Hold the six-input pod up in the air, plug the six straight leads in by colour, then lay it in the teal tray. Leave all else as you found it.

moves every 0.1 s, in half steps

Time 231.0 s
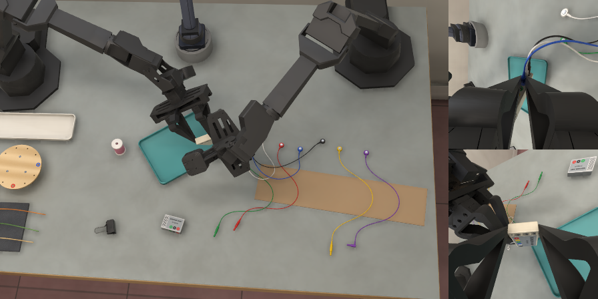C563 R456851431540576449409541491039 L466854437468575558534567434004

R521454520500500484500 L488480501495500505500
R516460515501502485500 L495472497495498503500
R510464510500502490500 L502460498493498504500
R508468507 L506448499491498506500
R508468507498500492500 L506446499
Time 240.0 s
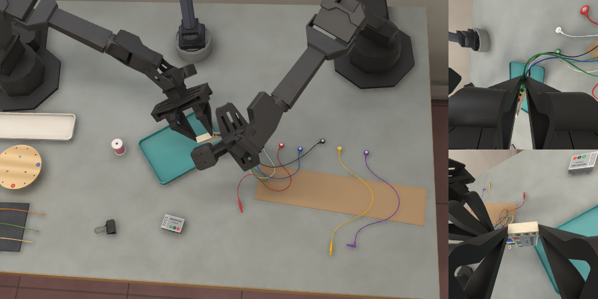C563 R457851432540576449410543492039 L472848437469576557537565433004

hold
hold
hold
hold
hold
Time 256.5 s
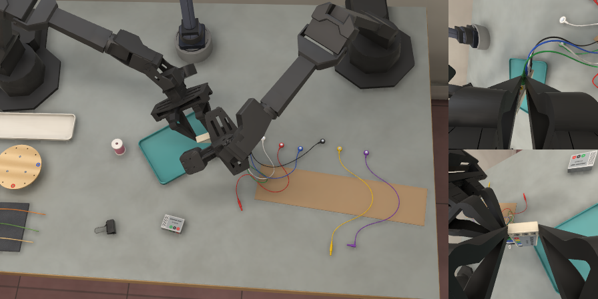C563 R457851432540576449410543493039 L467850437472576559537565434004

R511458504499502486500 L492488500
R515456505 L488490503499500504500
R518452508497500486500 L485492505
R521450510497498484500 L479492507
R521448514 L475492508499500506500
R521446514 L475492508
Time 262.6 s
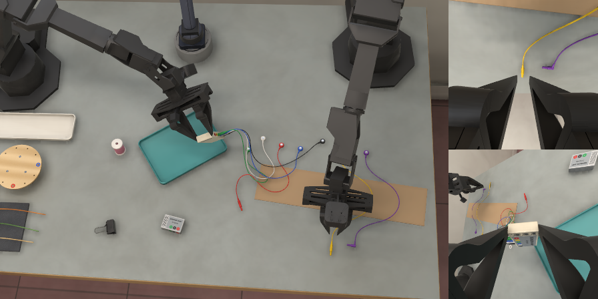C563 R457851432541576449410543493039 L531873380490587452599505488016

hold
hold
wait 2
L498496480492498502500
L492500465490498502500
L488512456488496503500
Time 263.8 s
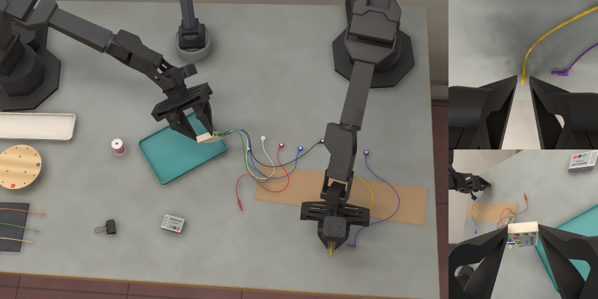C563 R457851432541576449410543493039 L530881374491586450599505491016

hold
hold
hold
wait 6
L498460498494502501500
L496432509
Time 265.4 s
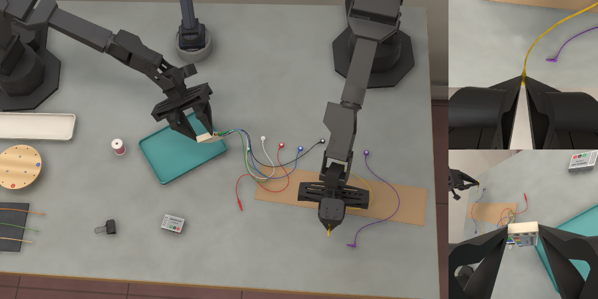C563 R457851432541576449410543493039 L527865382489589455599506487004

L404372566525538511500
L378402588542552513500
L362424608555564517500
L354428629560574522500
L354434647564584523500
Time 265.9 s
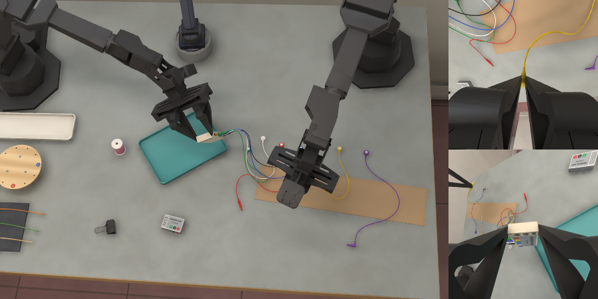C563 R457851432541576449410543493039 L504852402471596495586524455004

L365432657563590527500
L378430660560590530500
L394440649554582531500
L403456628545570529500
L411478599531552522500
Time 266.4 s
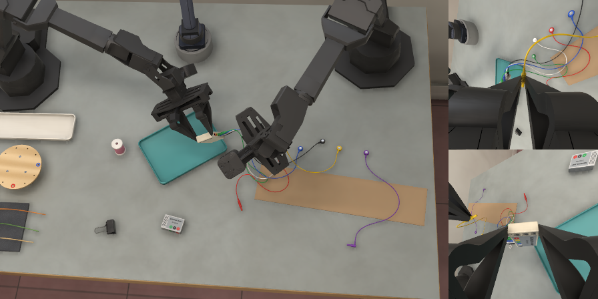C563 R457851432541576449410543493039 L483843430468581548547558434004

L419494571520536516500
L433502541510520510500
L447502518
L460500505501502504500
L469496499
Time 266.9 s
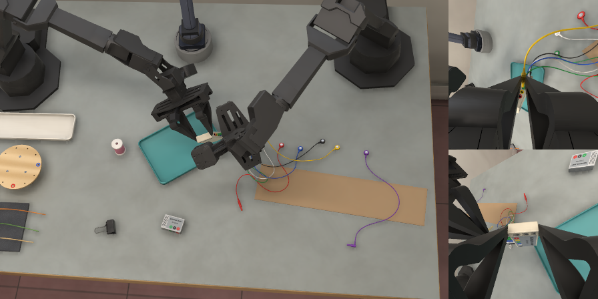C563 R457851432541576449410543493039 L472845437470576558537565434004

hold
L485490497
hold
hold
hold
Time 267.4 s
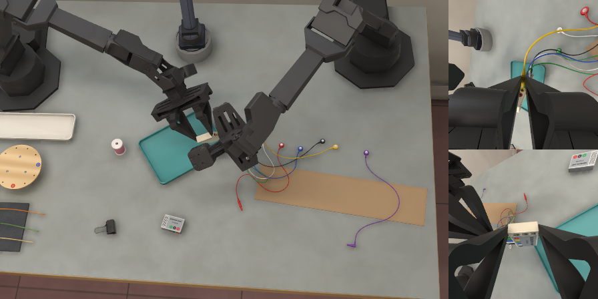C563 R457851432541576449410543493039 L471846437471576558538565434004

hold
hold
hold
hold
hold
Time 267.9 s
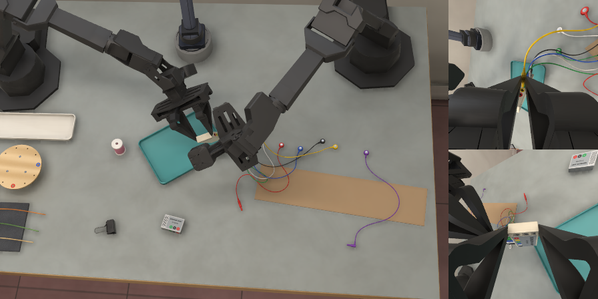C563 R457851432541576449410543493039 L471846437471576558538565434004

hold
hold
hold
hold
hold
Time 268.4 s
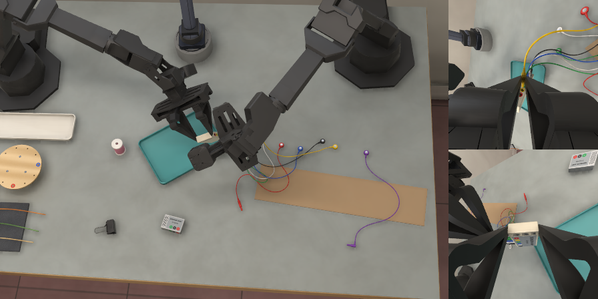C563 R457851432541576449410543493039 L471846437471576558538565434004

hold
L496486499500506500500
L500488498503514493500
L504488501507520486500
L507488503508524482500
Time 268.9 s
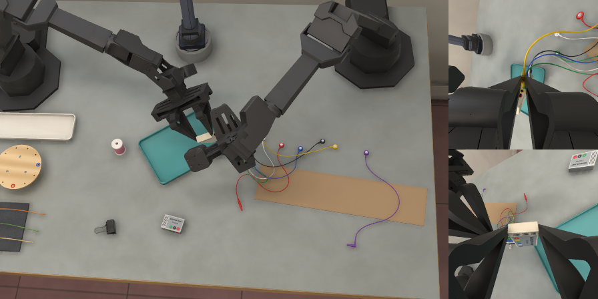C563 R457851432541576449410543493039 L471846437478575562537565434004

L504488501507520484500
L498488500
L492490502
L486488501
L486490501498502502500
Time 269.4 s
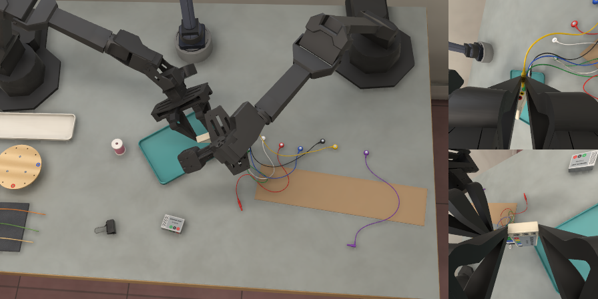C563 R457851432541576449410543493039 L471846437487575565536565433004

L488490501
L490488500
hold
hold
hold
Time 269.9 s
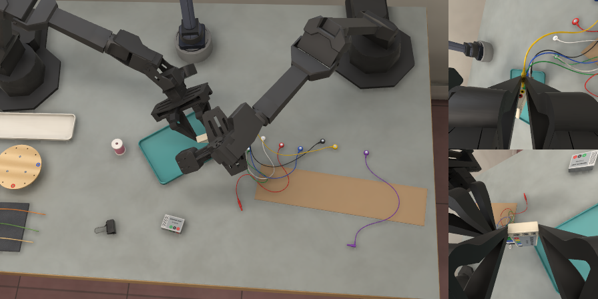C563 R457851432541576449410543493039 L470847437488574566536565433004

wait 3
L490490500
L486494501
L482496502
L480496502
L482494502
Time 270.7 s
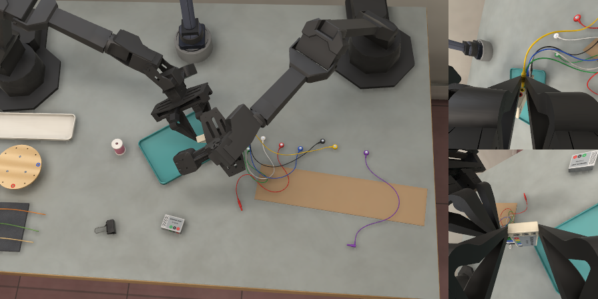C563 R457851432541576449410543493039 L469848437488574566536565433004

L484492502
L486490501
L487488499
L487488499
L488488501
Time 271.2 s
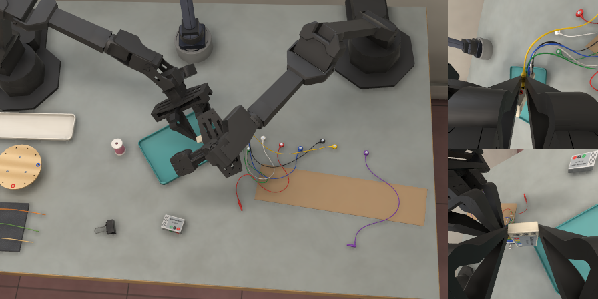C563 R457851432540576449410543493039 L467849437488574566537565433004

hold
hold
hold
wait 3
L490488502
L488488501
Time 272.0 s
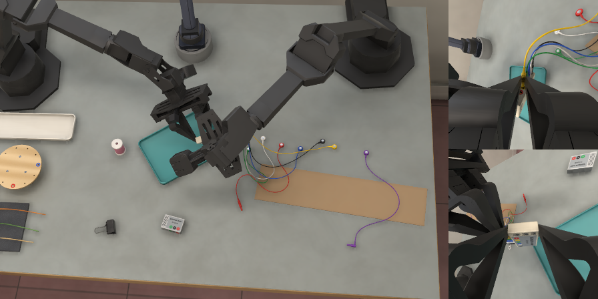C563 R456851431540576449410543493039 L467849436488575566537565433004

L487486499
hold
R507468505
hold
hold
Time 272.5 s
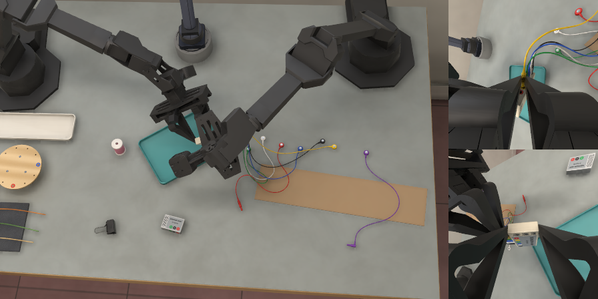C563 R456851431540576449410542493039 L467849436488574566537565433004

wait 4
L492486500
L491484496
L491484496499500504500
L491484496
hold
hold
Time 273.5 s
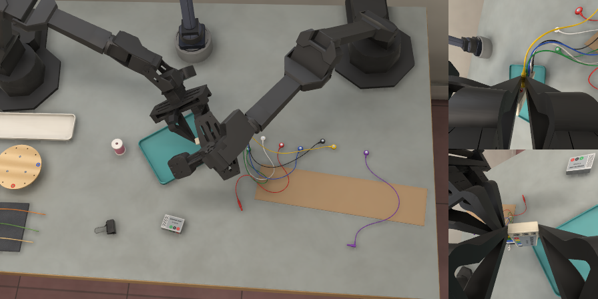C563 R456851431540576449410542493039 L466849435488574566537565434004

hold
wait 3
R512466510 L490484500498502509500
R515462513 L484488502496504511500
R518458517497496488500 L477490505
R525452519497494486500 L473490506496504511500
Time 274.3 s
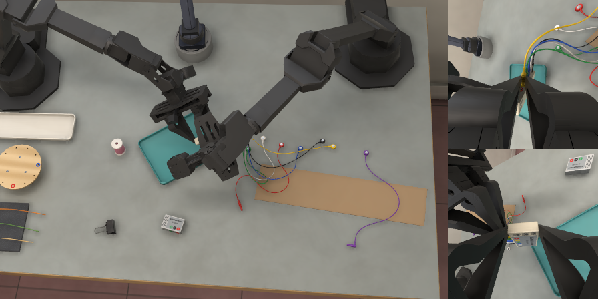C563 R456851431539576449409542493039 L465849435488574566535566433004

R525450521 L473490508
R525452521497494486500
R520458516497496488500 L485486505497502507500
R515464513498496490500 L493484504
R513466512498498492500
L495484503
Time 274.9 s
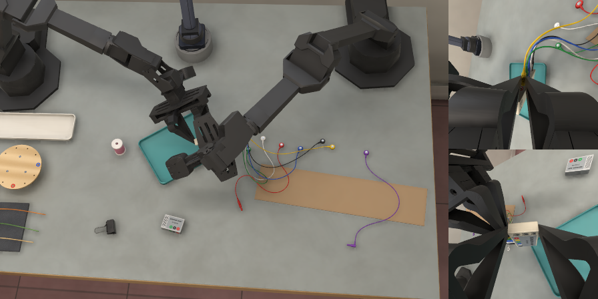C563 R456851431539576449409542493039 L465849435488574566534566433004

hold
hold
L497476503495500505512
R512468510 L500468502
hold
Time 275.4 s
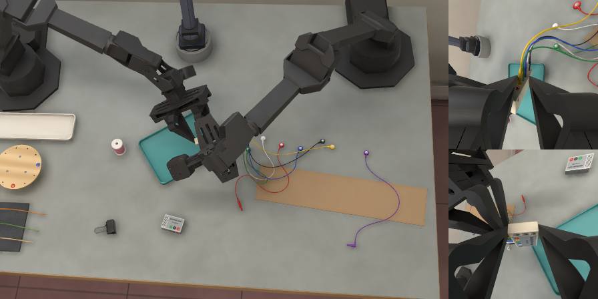C563 R456851431539577449409542493039 L465850434488574566535565433016

L495460507
L495452507492498512500
L494442510491496516500
L494438510488490521500
R509466504496498493500 L496436511487484523500
L501440512485482524500
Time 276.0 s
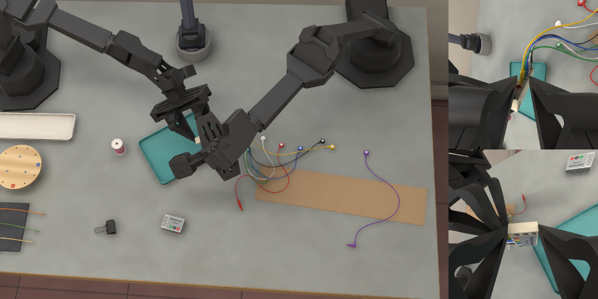C563 R456852432539577449410542493039 L465849435482574564535566433016

L506446511486482521500
L508454508487488517500
L507458505490492512484
hold
hold
